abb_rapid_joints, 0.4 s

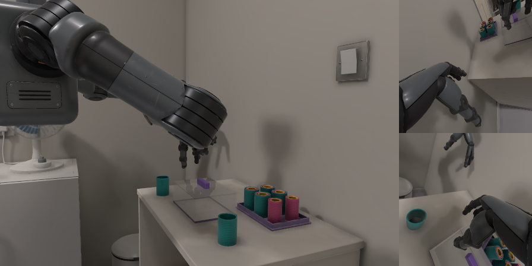R joints 45 43 -68 123 25 -73 63, 487 15 125, -1 1 -100, 91 41 -1, 41, tips 17 7 124, 27 85 125, 6 44 75, -13 40 66. L joints 50 59 -43 77 98 -64 -43, 659 283 150, -1 1 -100, -50 87 1, 96, tips 17 13 122, 29 -106 123, 6 -107 125, -18 -107 121. Torso joints 670. Camera 26 -845 319, 49 87 -10, 87 -49 1
T_ROB_R: MoveAbsJ [44.5,43.1,-67.8,123.1,24.6,-73.4,63.0], vmax, fine, tool0;
T_ROB_R: g_MoveTo 40.9;
T_ROB_R: Set_thumb [17.1,7.0,123.8];
T_ROB_R: Set_index [27.0,84.8,125.4];
T_ROB_R: Set_middle [5.6,44.1,74.8];
T_ROB_R: Set_ring [-13.1,40.3,66.5];
T_ROB_L: MoveAbsJ [49.7,59.4,-43.5,77.3,98.2,-63.8,-43.2], vmax, fine, tool0;
T_ROB_L: g_MoveTo 96.0;
T_ROB_L: Set_thumb [16.9,12.6,122.0];
T_ROB_L: Set_index [29.1,-106.0,123.5];
T_ROB_L: Set_middle [5.6,-106.9,124.6];
T_ROB_L: Set_ring [-18.0,-107.0,121.0];
Set_torso [669.7];

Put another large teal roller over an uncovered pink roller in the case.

T_ROB_R: MoveAbsJ [46.5,29.1,-75.9,119.7,16.1,-83.2,74.0], vmax, fine, tool0;
T_ROB_R: Set_thumb [17.2,7.1,123.9];
T_ROB_R: Set_index [26.9,85.0,125.4];
T_ROB_R: Set_middle [5.6,44.0,74.2];
T_ROB_R: Set_ring [-13.3,40.6,66.2];
